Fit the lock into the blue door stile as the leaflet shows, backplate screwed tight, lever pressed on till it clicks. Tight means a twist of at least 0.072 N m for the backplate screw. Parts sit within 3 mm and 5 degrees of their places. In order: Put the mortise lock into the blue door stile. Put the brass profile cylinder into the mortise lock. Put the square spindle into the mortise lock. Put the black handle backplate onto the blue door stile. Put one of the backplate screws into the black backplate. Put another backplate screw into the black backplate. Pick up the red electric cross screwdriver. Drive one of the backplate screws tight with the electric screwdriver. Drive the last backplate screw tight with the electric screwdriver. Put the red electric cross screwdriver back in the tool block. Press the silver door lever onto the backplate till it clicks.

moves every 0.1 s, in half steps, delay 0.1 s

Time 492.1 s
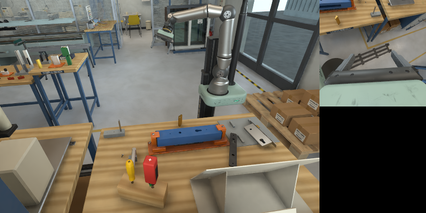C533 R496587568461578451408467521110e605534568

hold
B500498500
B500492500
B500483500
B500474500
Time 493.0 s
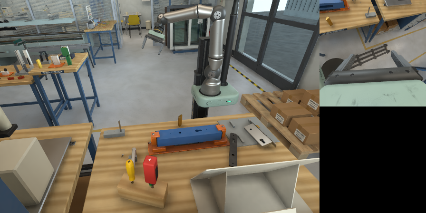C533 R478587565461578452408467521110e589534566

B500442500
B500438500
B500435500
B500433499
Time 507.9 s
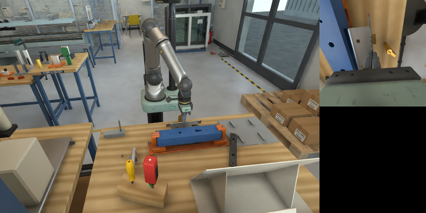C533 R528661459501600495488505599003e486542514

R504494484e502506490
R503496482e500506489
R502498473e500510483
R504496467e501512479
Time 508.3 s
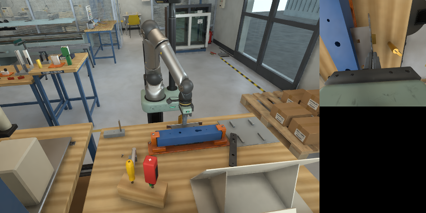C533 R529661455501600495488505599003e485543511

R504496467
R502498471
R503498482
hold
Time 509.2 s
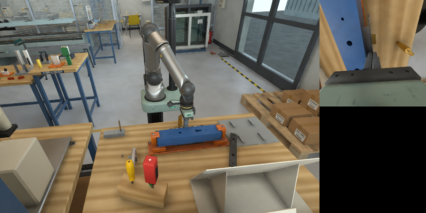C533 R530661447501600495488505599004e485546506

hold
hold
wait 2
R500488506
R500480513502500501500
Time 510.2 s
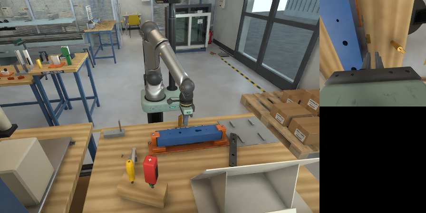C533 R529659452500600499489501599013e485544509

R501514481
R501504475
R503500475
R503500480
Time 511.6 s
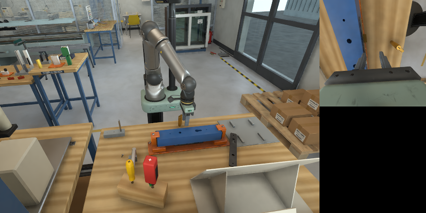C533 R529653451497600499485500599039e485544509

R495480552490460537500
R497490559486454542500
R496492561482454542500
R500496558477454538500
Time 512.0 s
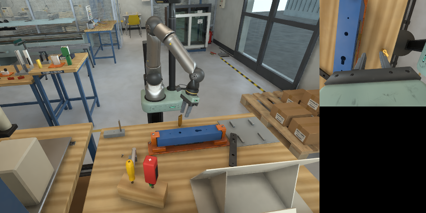C533 R529648462471595485455501590039e491540520

R501498554475454538500
R502500552475456533500
R504500546475460527500
R502498535478470519500
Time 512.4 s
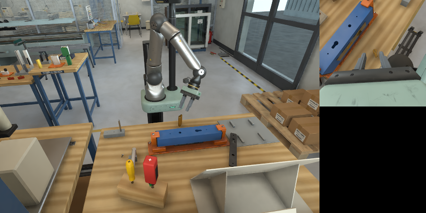C533 R529648474458579455427500569039e497537529

R502500522485480511500
R501502509493490506500
R501500503
hold
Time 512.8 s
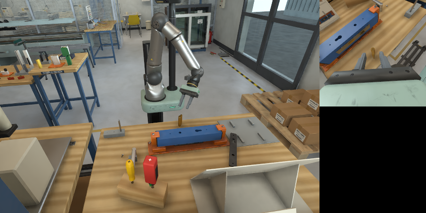C533 R529648478459570442419500558039e499537532

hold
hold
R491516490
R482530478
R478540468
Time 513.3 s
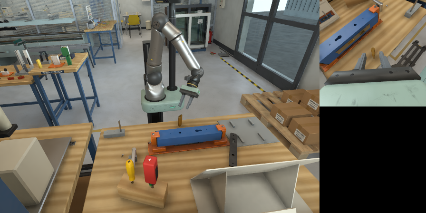C533 R529649478459570442419500559039e499538531

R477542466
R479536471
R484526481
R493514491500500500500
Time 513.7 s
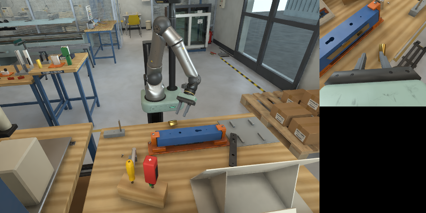C533 R524658471458571443419500559039e501541521

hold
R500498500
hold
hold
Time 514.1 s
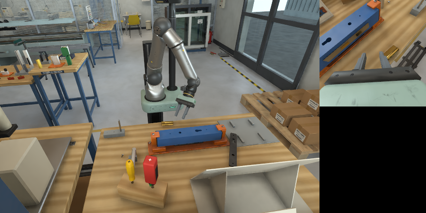C533 R523660469458571443419500559039e502542519

hold
R493488502506504496516
R483476504512510490500
R469484508522518482500
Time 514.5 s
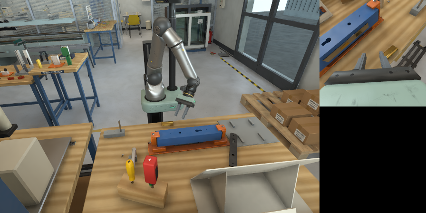C533 R522658470458572445420500560051e500541521

R460498510533526474500
R455506511536530467500
R455508513534532460500
R455512513533532457500
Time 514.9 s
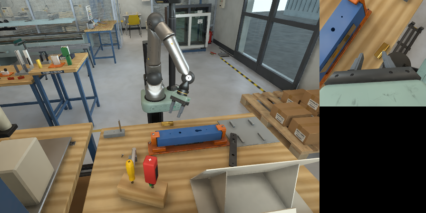C533 R514657472466589469432499573055e492536532

R455512511531532456500
R456512509530532456500
R459512508527532452500
R459510506521532450500
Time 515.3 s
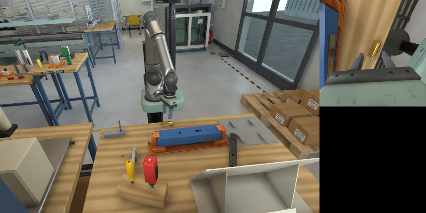C533 R504660474494600497453500588055e486536535

R460510504519532449500
R460510504515530448500
R461508502513530449500e420518468
R463506501509530452500e414522472
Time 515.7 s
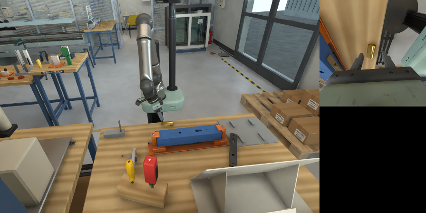C533 R494662475534594508476500597055e475538529

R466506500505526457500e421526477
R475504499502518467500e440522484
R484502498501512479500
R492502499502506490500
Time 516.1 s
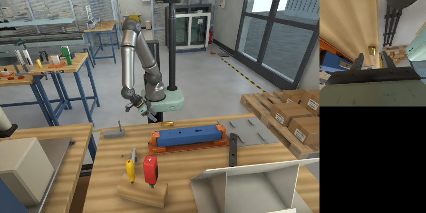C533 R487663475563577503495500600055e458543524

hold
hold
R502500501500500500500
hold
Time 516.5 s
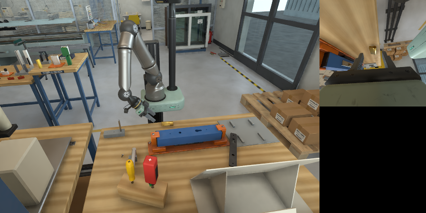C533 R486663475567574502498500600055e455544523

hold
R513516500
R528532500
R537540499
R538544501
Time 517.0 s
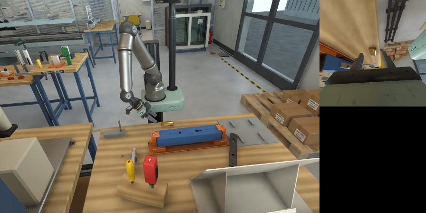C533 R489667475567574502498500600055e453545520

R533538502
R523526500
R513512500
hold
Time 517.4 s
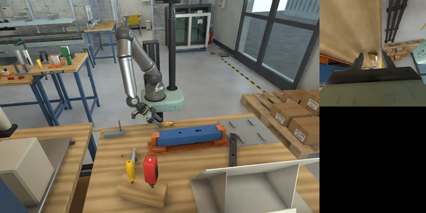C533 R496675475567574502498500600055e449550513

R500500500
hold
hold
R500500500500500500460
R500500500500500500460
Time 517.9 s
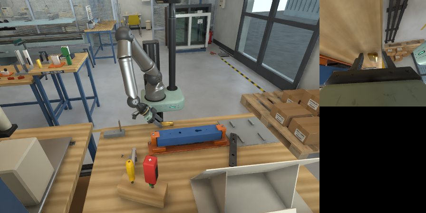C533 R496675475567574502498500600055e449550513

R500500500500500500460
R502502501500500500491
R500500500500500500491
hold
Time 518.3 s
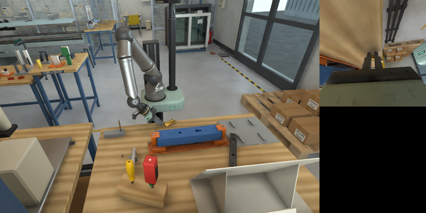C533 R496675475567574502498500600010e449550513

R500500500
hold
hold
hold
R494480500500500500540
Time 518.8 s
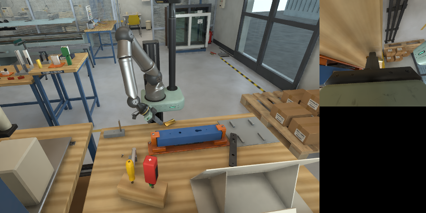C533 R496675475567574502498500600000e449550513

R490462498499498502540
R494464498499492508533
R501472496499482515500
R508480495497472525500
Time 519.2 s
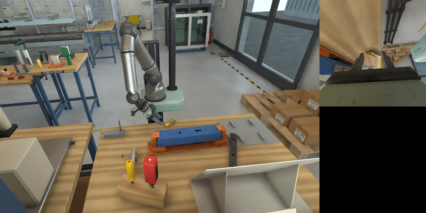C533 R495669475563577504493500600052e455546518

R511488493494464534500
R514490492490458537500
R514490490488456538500
R513488488485458535500
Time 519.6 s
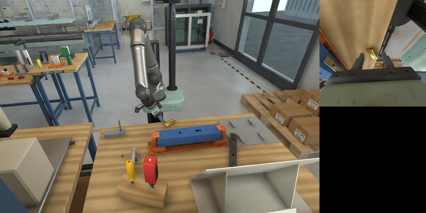C533 R498666473539591514465500594052e468541520

R511488487484464530500
R508492490488474521500
R507496494491482514500
R503498497495490507500
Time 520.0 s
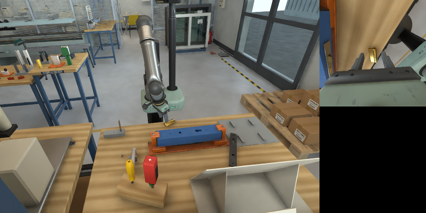C533 R500663471516598511443500582052e477539523

hold
hold
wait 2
R502500501 B500499500
R507500503 B500497500
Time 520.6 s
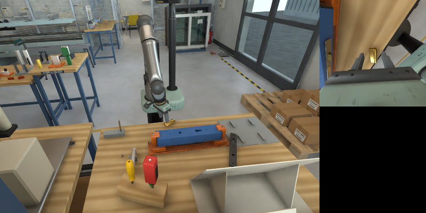C533 R500663471514598510441500580052e478538524

R512500502 B501494500
R516500502 B501492500
R521500501 B499490500
R524500505 B499488500
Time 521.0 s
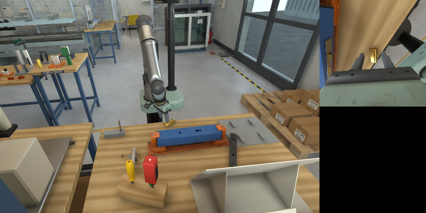C533 R501663470514598510441500581052e477538523

R525500503 B501487500
R527500502 B501486500
R529500502 B500485500
R528500504 B500485500
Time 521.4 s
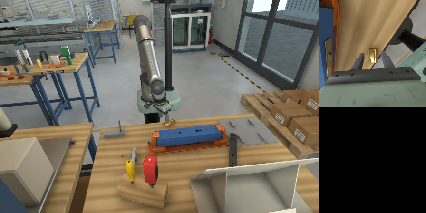C533 R501663471514598510441500581052e472539522

R529500502 B500486500
R528500504 B500487500
R525500503 B500487500
R523500502 B500488500
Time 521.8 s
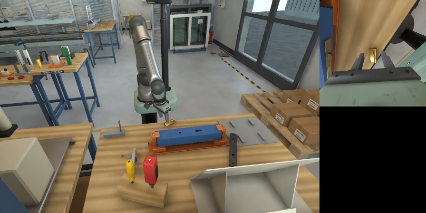C533 R501663471514598510441500581052e468539521

R520500503 B500490500
R516500502 B500492500
R511500500 B500494500
R506500500
